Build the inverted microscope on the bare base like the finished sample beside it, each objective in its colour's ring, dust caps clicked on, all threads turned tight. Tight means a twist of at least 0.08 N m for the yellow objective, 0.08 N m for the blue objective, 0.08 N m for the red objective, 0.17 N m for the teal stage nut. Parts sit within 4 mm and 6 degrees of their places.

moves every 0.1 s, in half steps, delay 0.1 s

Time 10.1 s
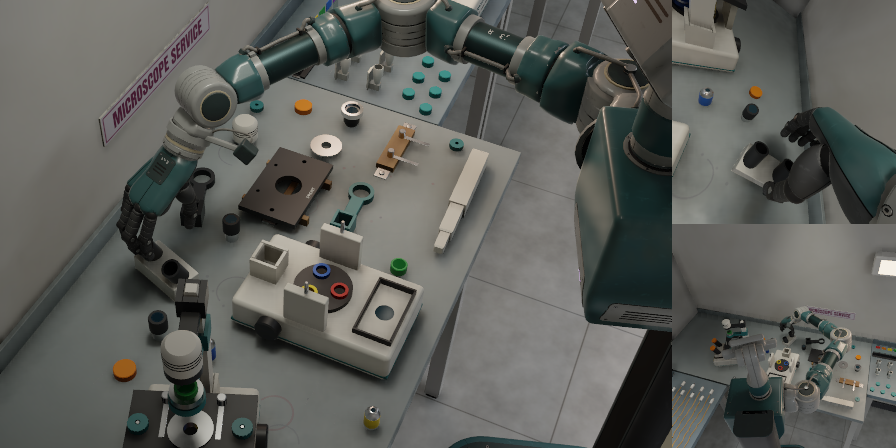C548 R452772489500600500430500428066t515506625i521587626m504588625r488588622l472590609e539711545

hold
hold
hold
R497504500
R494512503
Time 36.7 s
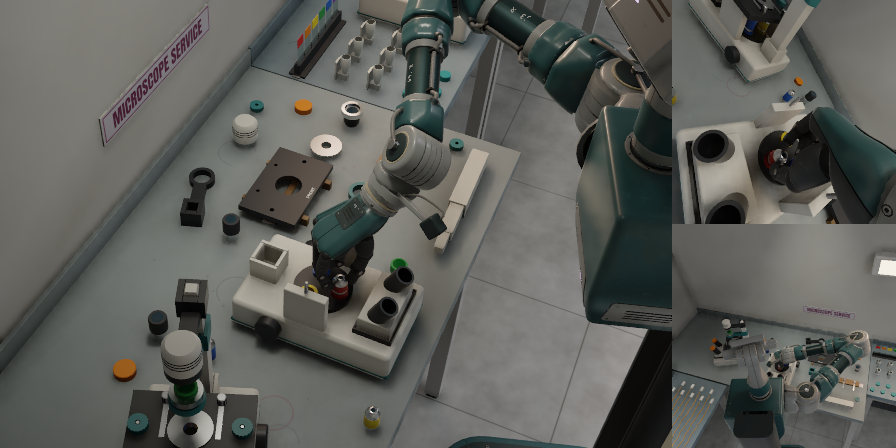C548 R515773471499600499407498464010t516529624i516564625m506545569r490542562l478540556e553704560

Rt489501500i510499500
Rt486505500i513495500
Rt489507500i510493500
Rt498509500i503491499
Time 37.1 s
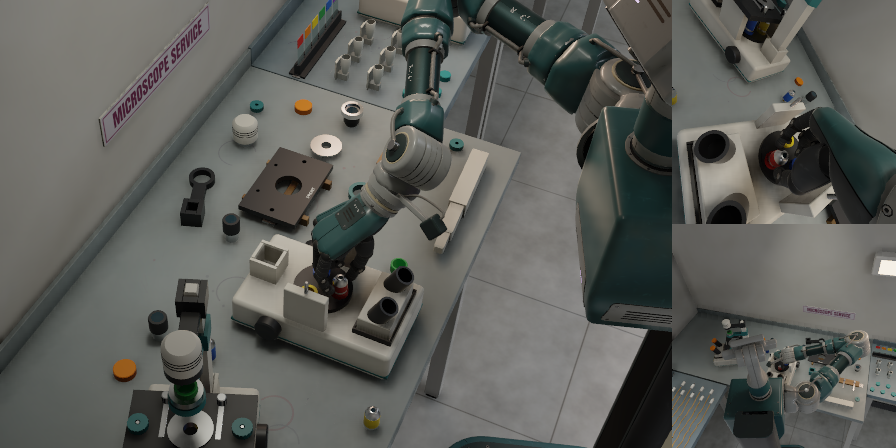C548 R515774471499600499407499464011t506529624i525565625m506545569r490542562l478540556e553704560

Rt507513498i495487496
Rt512516497i492484494
Rt515511498i494488495
Ri494488495
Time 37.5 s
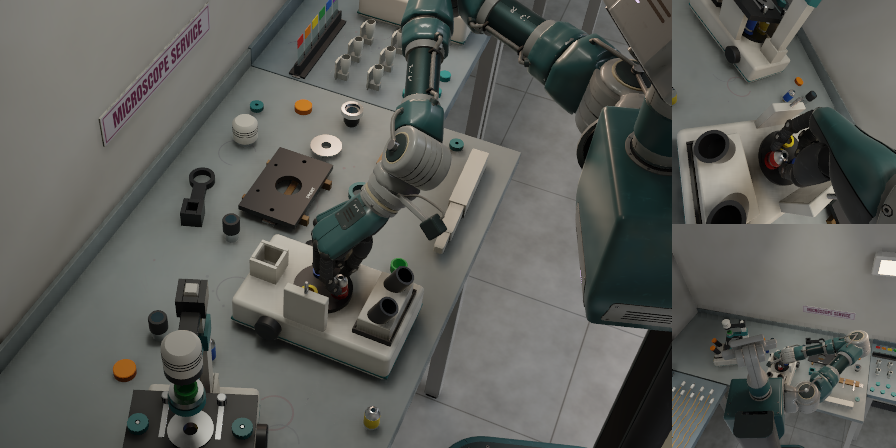C548 R515774471499600499407499464000t503536624i527557624m506545569r490542562l478540556e553704560

Rt514512497
Rt513514495i494487494
Rt513516494
Rt512517493i496485493
